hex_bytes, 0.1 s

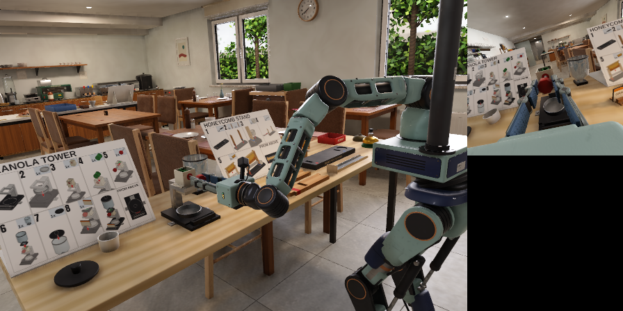R -120 337 970, -69 1 72, 72 0 69, 33. Base. Camera 490, -2 26 96, 100 6 0

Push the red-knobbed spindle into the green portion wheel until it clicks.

802801859800800800DDE800800800
